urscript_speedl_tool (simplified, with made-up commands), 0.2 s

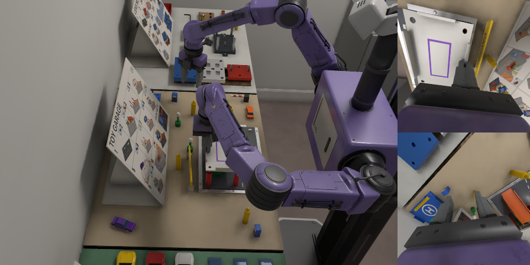R 25 935 1248, 0 100 0, 87 0 -49, 52. L 78 949 915, 0 100 0, -100 0 0, 3. Base. Camera 1058, 4 69 72, 100 -6 0

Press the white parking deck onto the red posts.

right: speedl(in_tool([0.000, 0.000, 0.000, 0.00, 0.00, 0.00]), a=5)
right: rq_move(114)
left: speedl(in_tool([-0.001, 0.002, 0.028, 0.02, 0.01, 0.00]), a=5)
left: rq_move(255)
set_base([0.000, 0.000, 0.00])
